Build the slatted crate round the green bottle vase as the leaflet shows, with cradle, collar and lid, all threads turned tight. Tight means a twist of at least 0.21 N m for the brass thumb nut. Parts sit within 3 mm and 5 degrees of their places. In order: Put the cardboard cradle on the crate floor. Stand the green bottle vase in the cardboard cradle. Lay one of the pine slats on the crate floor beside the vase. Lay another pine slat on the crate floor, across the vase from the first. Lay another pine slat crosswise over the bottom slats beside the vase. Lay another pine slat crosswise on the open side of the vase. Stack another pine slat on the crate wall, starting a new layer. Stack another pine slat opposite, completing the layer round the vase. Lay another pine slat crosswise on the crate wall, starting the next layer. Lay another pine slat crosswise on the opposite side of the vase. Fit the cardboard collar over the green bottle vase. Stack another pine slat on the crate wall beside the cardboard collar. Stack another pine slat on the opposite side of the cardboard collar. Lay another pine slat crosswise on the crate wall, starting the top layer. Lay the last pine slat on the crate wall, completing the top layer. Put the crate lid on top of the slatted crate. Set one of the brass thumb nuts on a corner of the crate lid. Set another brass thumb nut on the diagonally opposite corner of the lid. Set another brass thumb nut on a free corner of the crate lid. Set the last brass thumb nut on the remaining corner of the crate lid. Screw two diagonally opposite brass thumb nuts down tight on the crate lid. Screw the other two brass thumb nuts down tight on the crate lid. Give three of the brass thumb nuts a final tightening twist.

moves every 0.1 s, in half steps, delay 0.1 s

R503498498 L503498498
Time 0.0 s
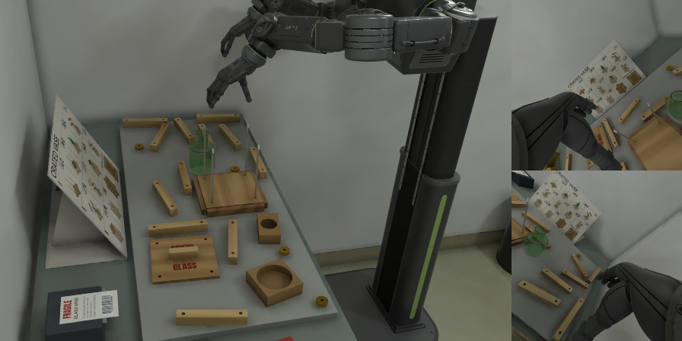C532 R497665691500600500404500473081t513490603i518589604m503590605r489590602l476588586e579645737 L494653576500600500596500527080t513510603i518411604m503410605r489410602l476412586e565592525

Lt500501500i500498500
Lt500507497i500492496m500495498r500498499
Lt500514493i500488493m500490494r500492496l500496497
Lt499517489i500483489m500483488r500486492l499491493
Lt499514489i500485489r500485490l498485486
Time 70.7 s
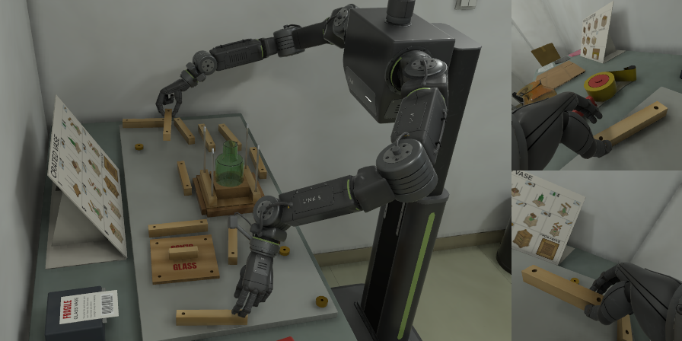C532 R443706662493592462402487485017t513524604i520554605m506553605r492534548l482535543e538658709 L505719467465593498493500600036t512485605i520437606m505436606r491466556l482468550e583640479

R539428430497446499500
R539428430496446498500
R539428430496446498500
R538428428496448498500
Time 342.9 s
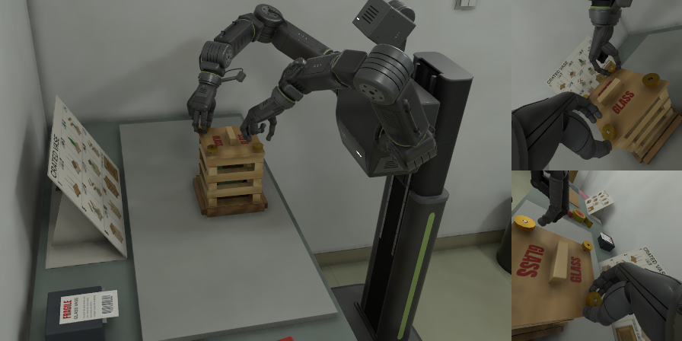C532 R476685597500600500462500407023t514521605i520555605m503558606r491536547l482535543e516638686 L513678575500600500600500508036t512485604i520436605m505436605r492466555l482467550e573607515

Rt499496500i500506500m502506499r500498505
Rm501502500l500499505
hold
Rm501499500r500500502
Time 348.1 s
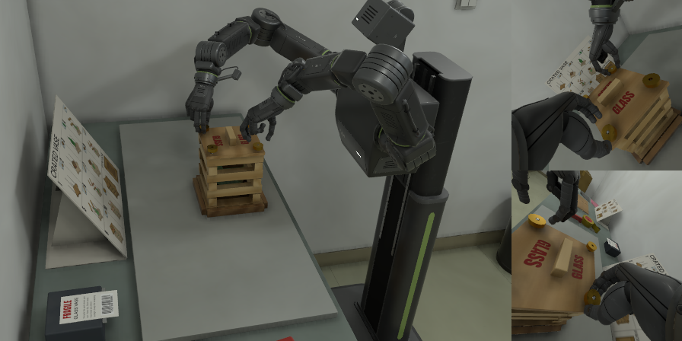C532 R475685598500600500478500402019t514524604i520556605m506554605r492536547l482535542e515641686 L513678575500600500600500508036t512485604i520436605m505436605r492466555l482467550e573607515

hold
hold
Rt509526489i498485495m499489495
hold
R503498498
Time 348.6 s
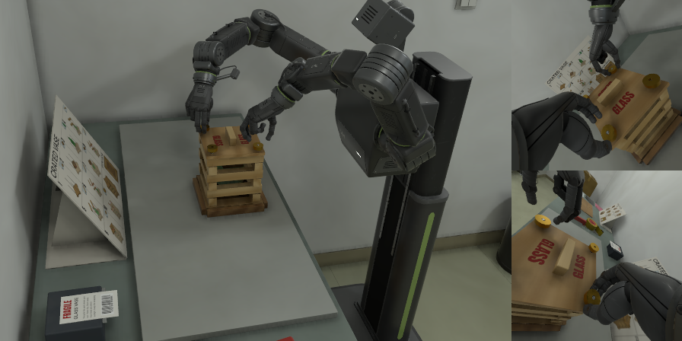C532 R475685598500600500480500402019t515523604i520556605m505553605r492536547l482535542e515642686 L513678575500600500600500508036t512485604i520436605m505436605r492466555l482467550e573607515

hold
hold
Rt507526489m499490496
R503498498500500500500
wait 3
Rt505520493i498488496m501493497
Rt502507498i499496499m500498499
Rt500499500i500501500m500501500
Rm499501500
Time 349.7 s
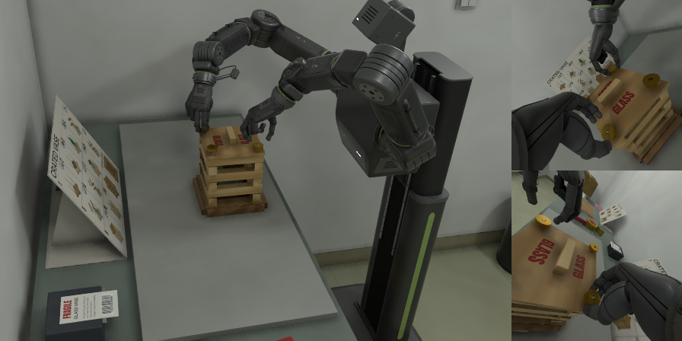C532 R475685598500600500481500402021t514522604i520556605m504554605r492536547l482535542e515642685 L513678575500600500600500508036t512485604i520436605m505436605r492466555l482467550e573607515

Rt501499500i500502500m500502500
Rt501499500i500503500m500502500
Rt501495500i500506500m500506500r500500501l500499501
Rt500493499i500506500m500507500r500498503l501498502
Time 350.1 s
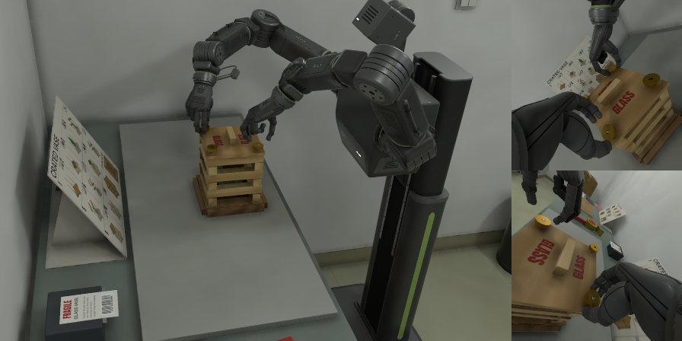C532 R476685598500600500480500402027t514519605i520560605m504557605r492536547l482535543e515642685 L514678575500600500600500508036t512485604i520436605m505436605r492466555l482467550e573607515

Rt499495500i500503500m501506500r500499505l500499503
Ri500501500r500499503l501498504
Rt499500500r500500502l500499505
R504498499500496500500r500500502
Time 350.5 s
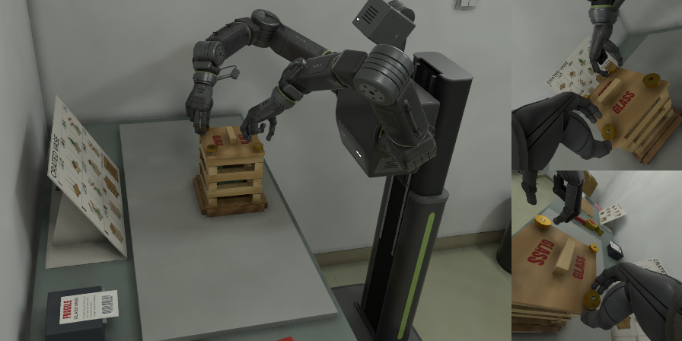C532 R476685598500600500480500402036t513514604i520564605m505563605r492534552l482533547e515642685 L514678575500600500600500508036t512485604i520436605m505436605r492466555l482467550e573607515

R504496499500492500500m500501500
R504494499500482500500r500500502
R504490499500474500500r500500502l501500501
R502484499500470500500
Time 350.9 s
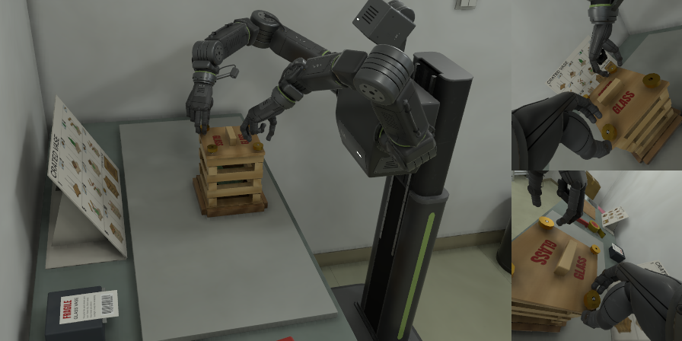C532 R476684598500600500488500401036t513515604i520564605m505564605r492534554l482533549e514643685 L514678575500600500600500508036t512485604i520436605m505436605r492466555l482467550e573607515

R502476499500472500500
R502470499500480500500r500500501
R504466499
R504474499
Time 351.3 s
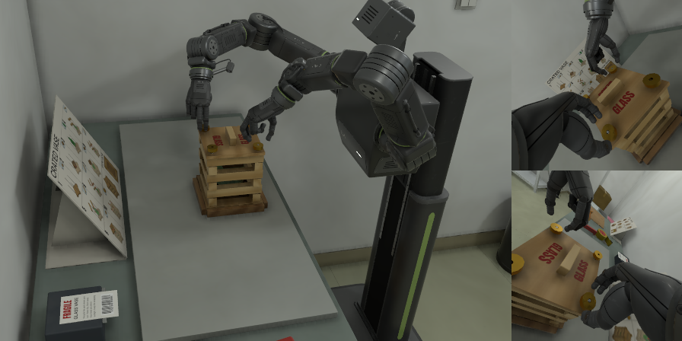C532 R476680598500600500500500400036t513515604i520564605m505564605r492534555l482533550e513643683 L513678575500600500600500508036t512485604i520436605m505436605r492466555l482467550e573607515

hold
R503492501
hold
hold
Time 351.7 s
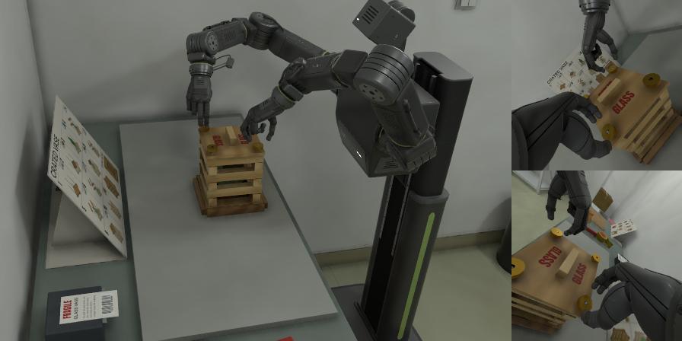C532 R476678598500600500501500400036t513515604i520564605m505564605r492534555l483533550e513643683 L513678575500600500600500508036t512485604i520436605m505436605r492466555l482467550e573607515

hold
R514494503500494500500t499499500i500501500m500501500 L499498498500506500500t500501500i500499500
R531490506500486500500 L493498497500514500500
R555490513500474500500e510498518 L485496496500526500500
R577492517500464500500e513500525 L478496493500536500500
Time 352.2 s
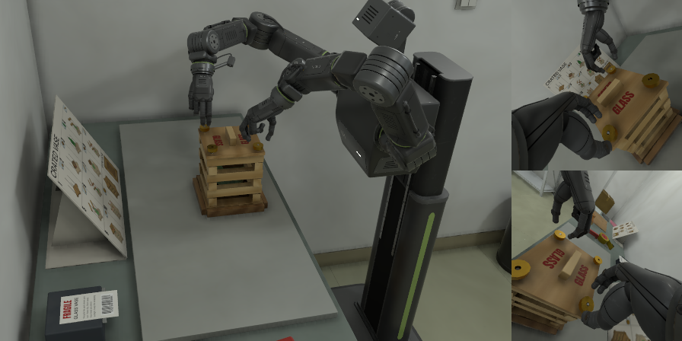C532 R479677598500600500506500400038t512514604i520564605m505565605r492534555l483533550e513643684 L512678575500600500600500502037t512486604i520436605m505436605r492466555l482467550e572609514

R590496521500456500500e513506530 L474496491501544502500
R592498522500452500500e510510525 L472496490501548502500
R584500520500448500500e505512518 L472496490501550502500
R573500518500448500500e501510509 L470494492501550502500
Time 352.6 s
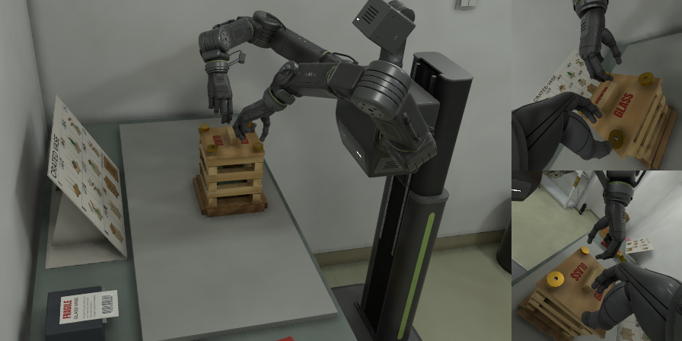C532 R492677602499600500530500405038t512514604i520564605m505565605r492534555l483533550e516644689 L508678574500600500598500478038t512486604i520435605m505436605r492466555l482467550e571614507

R561500514500448500500 L471496493500550500500
R550500512502448499500 L470496492500550500500
R540500509502448499500 L473498492500550500500
R536502507501448497500 L472498490501550502500
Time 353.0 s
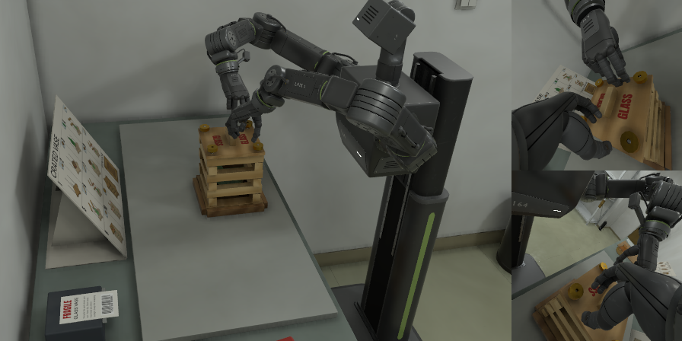C532 R501677604499600500555501416038t512514604i520564605m505565605r492534555l483533550e515645688 L503677573500600499588499453038t512486604i520435605m505436605r492466555l482467550e568621502

R533506506499450498500e488504479 L472498490501550502500
R531514506499454498500e493492483 L470498492501550502500
R523526506500466500500e497492488 L471498493501550502500
R515538504e497502495 L471500493500550500500
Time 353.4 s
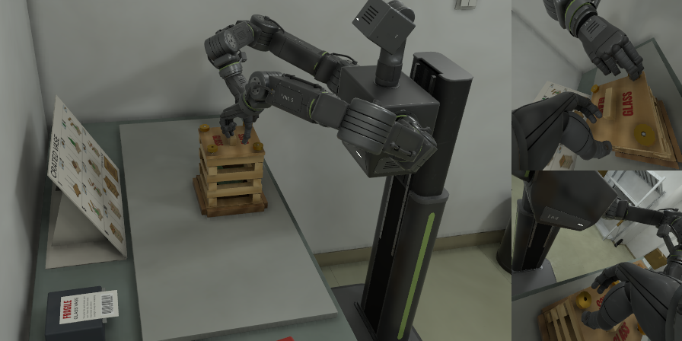C532 R505679605499600499574500433038t512514604i520564605m505565605r492534555l483533550e514645686 L498677571500600500572500431038t512486604i520435605m505436605r492466555l482467550e564630499

R508532502e497504495 L471500493500550500500
R503520501e497508499 L471500493500550500500
Re498502497 L471500493501550502500
L473500492501550502500
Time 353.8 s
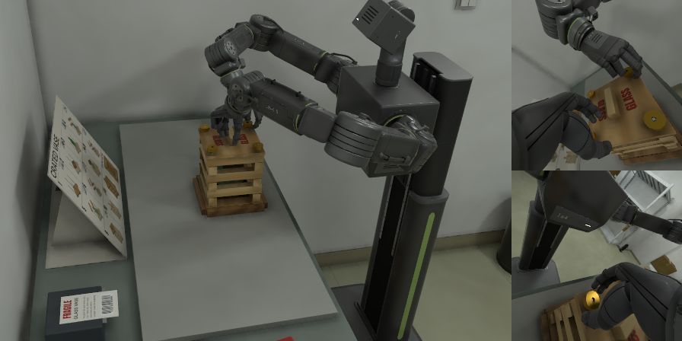C532 R506683605499600500576500435038t512514604i520564605m505565605r492534555l483533550e513646686 L493677570500600500551500414038t512486604i520435605m505436605r492466555l482467550e558637499

L473500492501550502500
L471500493500550500500
L471500493500550500500e454530536
L471502493500550500500e455526541
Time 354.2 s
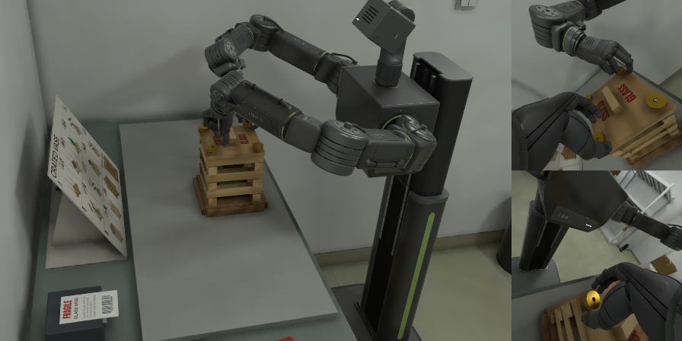C532 R506683605499600500576500435038t512514604i520564605m505565605r492534555l483533550e514646686 L488677569500600500526500404038t512486604i520435605m505436605r492466555l482467550e551643503

L474508494500548500500e456526542
L477514494500544500500e461526542
L485528496500532500500e472524529
L491538497
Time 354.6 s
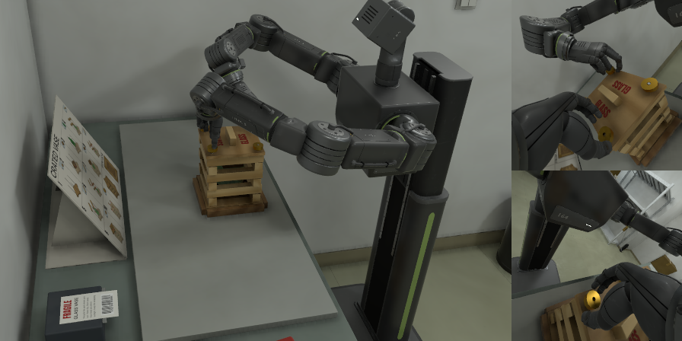C532 R506683605499600500576500435038t512514604i520564605m505565605r492534555l483533550e514646686 L484679568500600500503500400038t512486604i520435605m505436605r492466555l482467550e545646508

L497532499
L502520499
hold
hold
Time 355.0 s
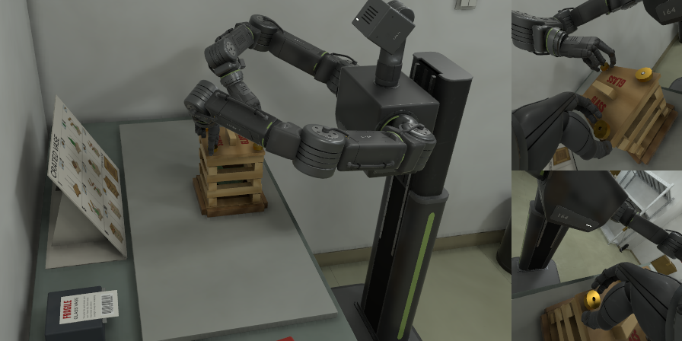C532 R506683605499600500576500435038t512514604i520564605m505565605r492534555l483533550e514646686 L484683568500600500499500400038t512486604i520435605m505436605r492466555l482467550e545649509

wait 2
R503500501t500505500i500495500m500496500 L504500499501498502500t500499500
R504500502502502499500 L504498499501492502500t501495500i499502500m500502500l500500499
R504500502502504499500i500495500m500496500 L504496499501484502500t500498500i500502500l501500500
R503500501500508500500t500504500i500495500m500496500 L504494499500470500500t500498500i500501500m500501500l501500500
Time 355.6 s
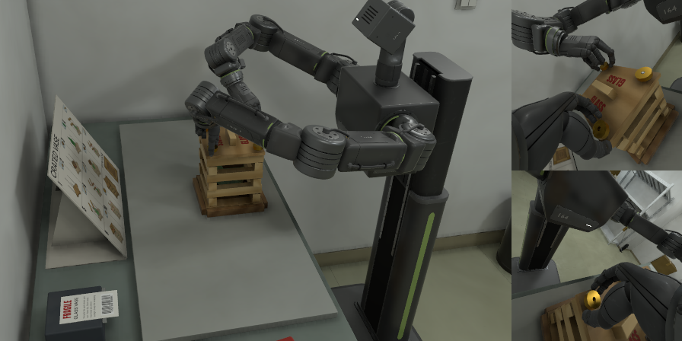C532 R506683605500600500576500435030t512518604i520560605m505561605r492534555l483533550e514646686 L484683568500600500501500400034t513484604i520436605m505437605r492466555l482467550e545648508

R503500501500514500500i500495500m500496500 L502492499498434501500t500494499i500503500m500503500r500500499l500500499
R503500501500528500500t500503500i500495500m500496500 L503492498498396501500t500499500i500500501m500500501r500500501l499500500e552444462
R503498501500562500500t500504500i500495500m500496500 L504492499500366500500t500495500i500503500m500502500r500500499l500500499e563412471
R503498501500598500500t500499500i500500499m500496500 L506494501501352502500t500503501i500501500m500499500r500500501l500500501e564386497
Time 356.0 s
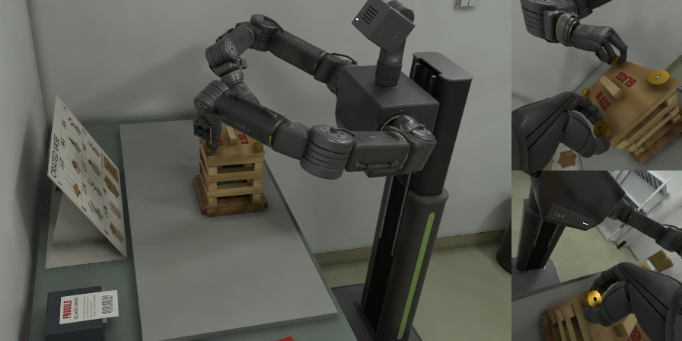C532 R506684605500600501569500428023t512521604i520556606m505557605r492534555l483533550e515645689 L484683568500600498537498407030t513480604i520438606m505438605r492466555l482467550e552641503

R503498501500626500500t501503499i499498499m500499499 L505496504504348502500i500500499
R501498502498638501500t501508498i499496499m500498499r500500498l500500499 L503496505502348503500i500499500e539364575
R501498502498642501500t501512497i499493499m500495498l500500498 L501496502502348503500
R501498502497642502500m500494498r500500497e555434523 L499496498501346504500m500501500e508390632
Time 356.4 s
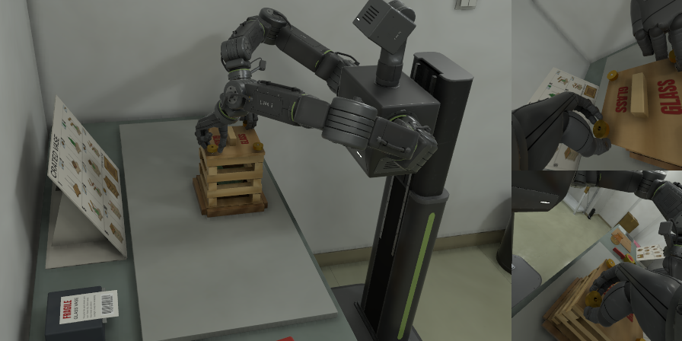C532 R506684605500600502512502401021t513522604i520555605m505557605r492534554l482533550e524640699 L484683568502600499593498463032t513483605i520438605m505438605r492466556l482467550e559622510

R503498501497642502500i499492498m500493498l501500498 L499496496498344504500e483432628
R503498501497644502500r500500498l501500498 L498496497496342505500e464466624
R501498502497644502500r500500498 L499498498495342503500
R500498500498646504500r500500498l500500498 L502502499495352503500e454500631
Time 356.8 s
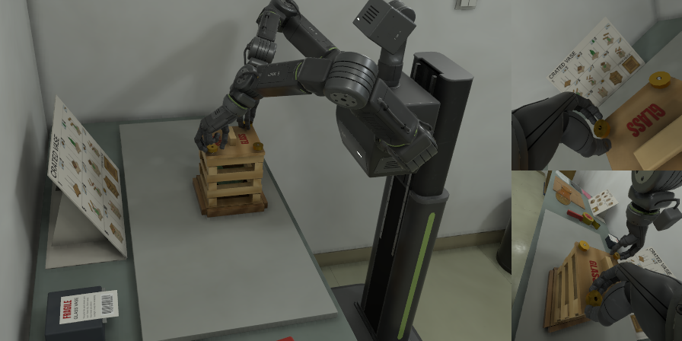C532 R506684605502600501440502420020t512523604i521555606m505557605r492534552l483533547e530628696 L484683568502600501590498543032t513483605i520438605m505439605r492466556l482467550e555613529

R501498502499646503500r500500498l500500498 L504504502495390503500e469500611
R501498502501638504500 L505504504
R501498502501602504500t501509498r500500498l500501498
hold
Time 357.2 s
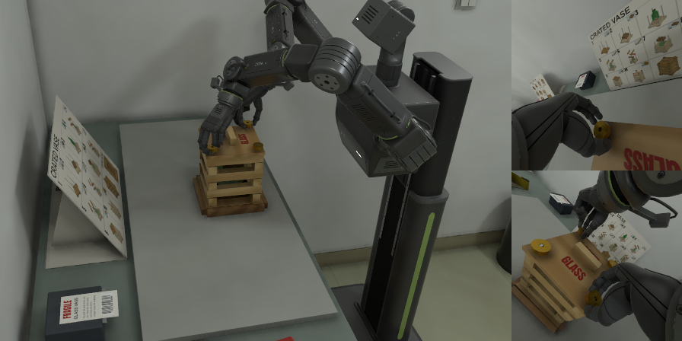C532 R506684605502600499402502482020t513523604i521555606m506557605r492534550l483533545e530614680 L484683568500600500553500585032t513483605i520438605m505439605r492466556l482467550e552613542

R504498502502528503500
R502498503501510502500t500508498i498494498m500495498r499501499l500501499
Rt500509498i498493498
Rt500510498m499494498
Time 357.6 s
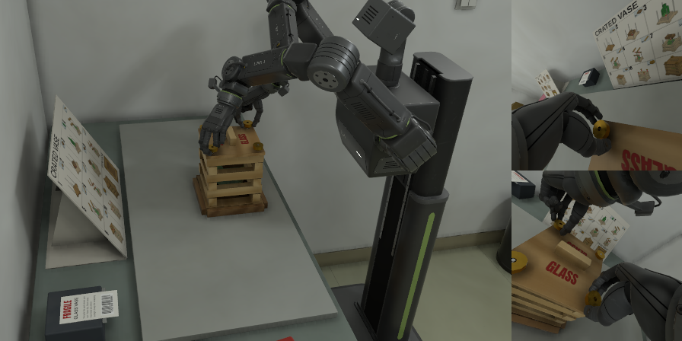C532 R506684605500600499400500501020t513523604i520555605m506556605r492534548l482534543e530612676 L484684568500600500551500586032t513483605i520438605m505439605r492466556l482467550e552613543

Rr500501499l500501499
hold
L504498502
hold
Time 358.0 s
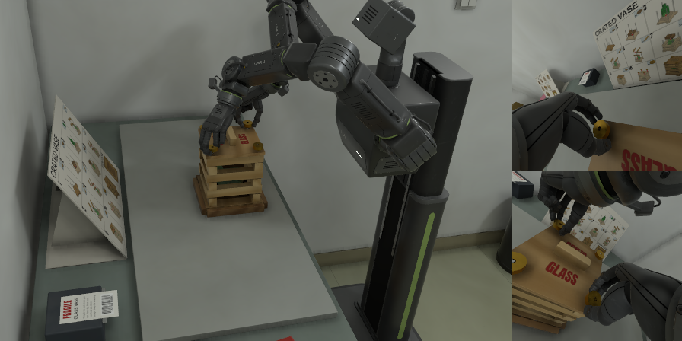C532 R506684605500600499400500501020t513523604i520555605m505556605r492535547l482535542e530612676 L484683568500600500551500586032t513483605i520438605m505439605r492466556l482467550e552613543

hold
R503498501500500500500 L504498502
hold
Rt499510497m500495498r500501500
hold
Rt499506499i499495499m500497499 Lt500495500i500504500m500504500
R502500503501496502500t500501500i500499500m500499500r500499500 L503500501502500499500t500494500i500505500m500505500
R502498503503490501500t500499500i500501500m500501500 L503500501502502499500t500494500i500505500m500505500
R504496502503480501500t500499500i500502500m500502500 Lt500495500i500505500m500505500
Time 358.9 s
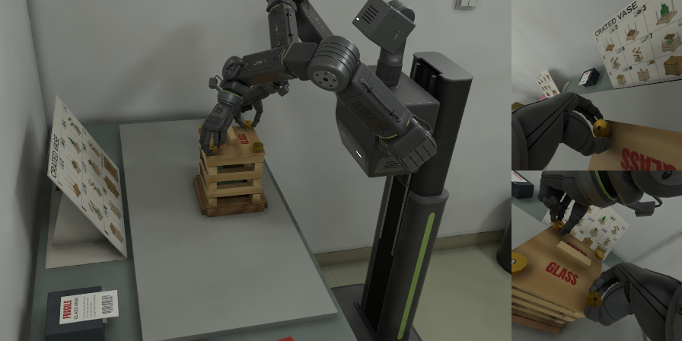C532 R506684605500600499400500500022t513522604i520555606m505557605r492536547l482535542e530613677 L484683568500600500551500586024t513479605i520442605m505442605r492466556l482467550e552613543

R503494501502460499500t500498500i500502500m500502500 L503498501500508500500t500498499i500501500m500501500
R503492501500426500500t500497500i500502500m500503500 L504498502500516500500t500493498i499503499m500502499r500500499l500500499
R503492501499392498500t500496500i500503500m500503500e498570603 L504498502500540500500t501488497i499505499m500504498r500500497l501500498
R501494502498370501500i500504500r500500501l500499502e500588609 L503500501500578500500t501487496i499506498m500506497
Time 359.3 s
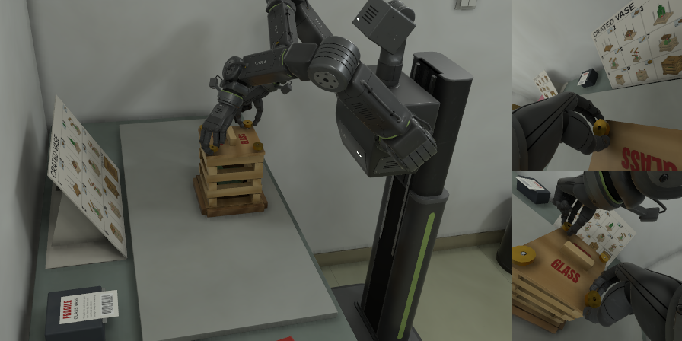C532 R506683605501600500403501476027t513519604i520558606m505560605r492535547l482535542e530618686 L484683568500600500555500583022t513477604i520442605m505443605r492466555l482467550e552613541

R501496502498360501500r500499505l500498505 L503500501500614500500i499508498m500507498l501500498e522516383
R500496500497356502500r500499504l500499503 L504498499500638500500r500500498l501500498
R499496498497356502500l501498503 L504498499501650502500r500500498
R499496498496356501500r500500502l501499503 L504498499503654501500r500500498l500500498
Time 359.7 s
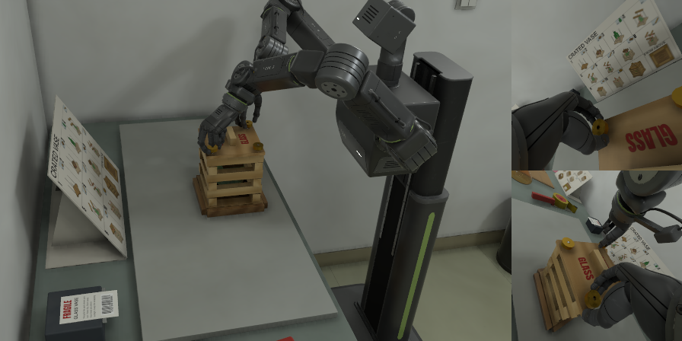C532 R506683605501600502445502417032t513517604i520562606m505561605r492534551l482534546e529632699 L484684568501600499592499539020t513476604i520443605m505443605r492466552l483467547e556616522

R497496499494356499500 L503498501503654501500e513588374
R500496500494356499500r500500502 L503498501501654502500t501489497r500500498l500500498
R503498501494354499500r500500502l500500501e437546444 L503498501502654503500
R504500499496354498500l500500501 L502498499502654503500
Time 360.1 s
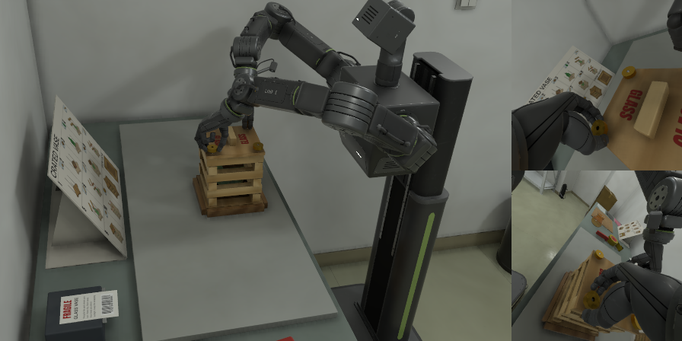C532 R505683605499600502517502402032t513517604i520562606m505561605r492534553l482533549e521642696 L484684568502600499591498459020t512476604i520444605m505443605r492466550l482467545e557630505

R504502499495370496500r500500502 L502498499504656502500i500505499m500508497r500499498l500499499
R503504498497408495500 L502498499504656502500e433596526
R503504501498450497500 L503498501506640501500
R503504501 L504498502506598501500
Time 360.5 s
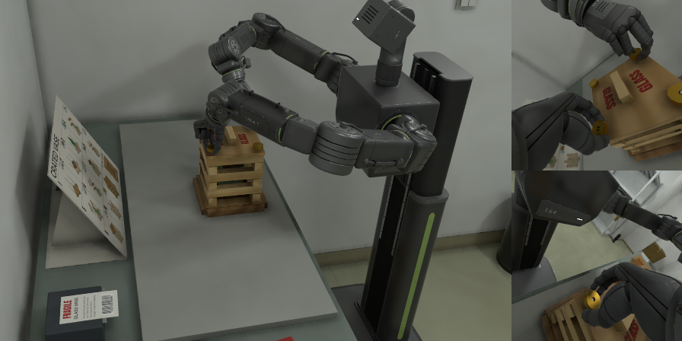C532 R506683605500600500573500431032t513517604i520562606m505561605r492534555l482532550e514646687 L484684568500600498532498405020t514477604i520445605m506444605r492466548l482466544e548646504

L505498504
Li499504499m499506498r499499499l500499499
hold
hold
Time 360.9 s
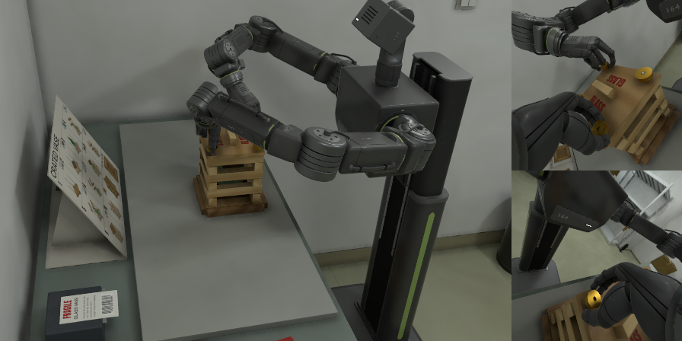C532 R506684605500600500576500435032t513517604i520562606m505561605r492534555l482532550e513646686 L484684568499600501501501400020t514477604i520445605m505444605r492465548l482465543e545649507

L504498502497502499500
hold
Lt499487497r500499499
hold
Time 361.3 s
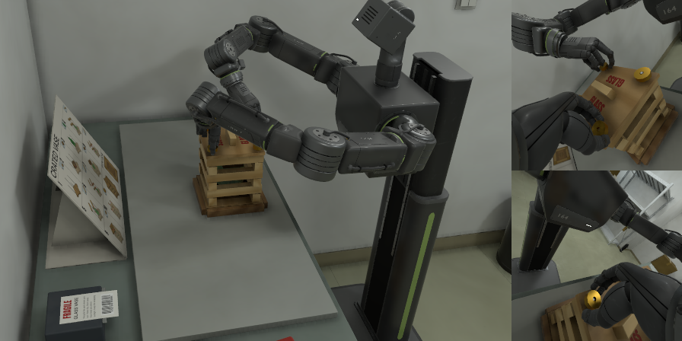C532 R506684605500600500576500435032t513517604i520562606m505561605r492534555l482532550e513646686 L484684568500600500500500400020t514477604i520445605m505444605r491465547l482465543e545649508

hold
R503498501
R504498502
hold
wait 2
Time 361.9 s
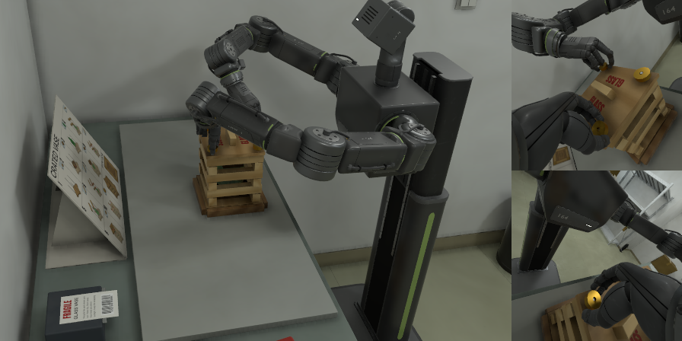C532 R506684605500600500576500435032t513517604i520562606m505561605r492534555l482532550e513646686 L484684568500600500499500400020t513477604i520445605m505444605r491464547l482465543e545649508

R501498502t500502500i500496499m500498500 L502498503500496500500t499489497
R501498502498502501500t500505500i500493499m500495500 L502498503500492500500t499495499i500501500m500502499
R501498502498504501500 L502496503500484500500t500501500i500499500m500499500
R503498501500506500500t499504500i500495500m500495500e504494502 L504494502497470499500t500501500e514484485
R503498501500514500500t499504500i499500500m500495500e506494508 L503492501497434499500t500501500i500498500m500498500
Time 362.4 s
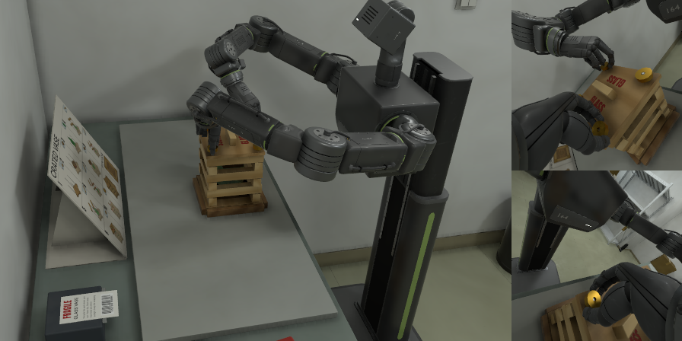C532 R506684605500600500575500434023t513521605i520556605m505557605r492534555l482532550e514646687 L484683568500600500504500400023t513479605i520445605m505443605r491464547l482465543e546649507

R503498501500528500500t500501500i499500500m500499500 L502492499497396499500t500501500i500497500m500497500e553438464
R503500501500562500500t501505498i499497499m500497498r500500499 L503492501500366500500t500503500i500495500m500495500e564410473
R501500502501598502500t501510497i499494498m500495497r500500497l500500498 L504494502501352502500m500497500r500500501l500500501e563384500
R501500502500624500500t502513496i499494498m500494497l501500498 L506496501502348503500m500498500l500501502
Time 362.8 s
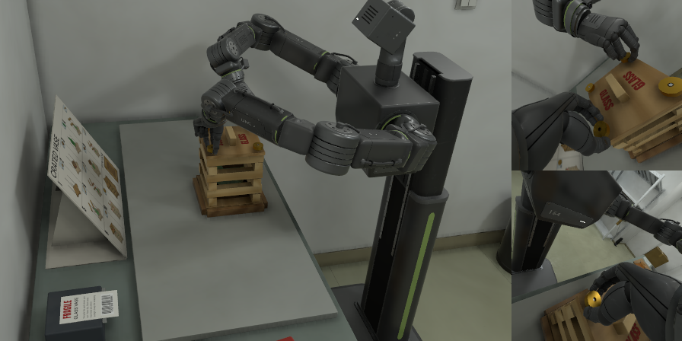C532 R506684605500600500561500421022t513522604i520556605m505556605r492534555l482532550e517645692 L484683568501600498555498416029t513481605i520440605m505439605r491464547l482465543e554637503

R501498502498638501500t501512497e562460562 L504496502502348503500i500499500r500502505l501502503
R501498502498642501500t501511498m500494498r500500498l501500498 L503498501501346504500m501500500r500501503l501501504
R501498502498644501500t501510498i499494499r500500498 L499496498501344504500r500501505e508390632
R503498501496644501500i499493499m500493498r500500498l500500498 L498496497498344504500l500500502e485432629
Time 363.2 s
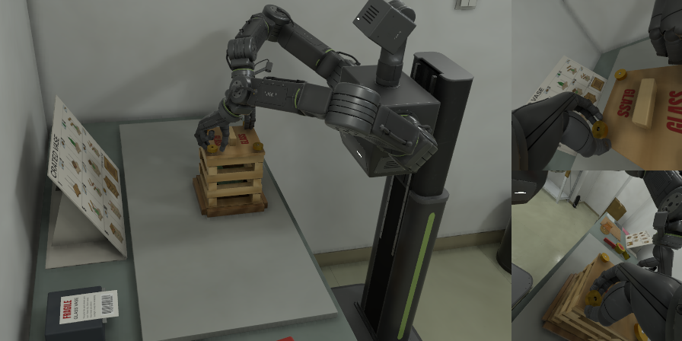C532 R506684605500600502493502400021t513523604i520556605m505557605r492534552l483533547e526637700 L485683569503600500598497482032t513483605i520439605m505438605r491465551l482467547e559617515

R503498501497644502500 L498496497496344505500r500501503e467466625
R503498501497644502500r500500498l500500498 L499498496495344503500l500500501
R502498499499644503500e511400410 L502502499495350503500r500500501l500500501e454502631
R500498500501644504500 L503504501495390503500r500500501l500500501e469502611
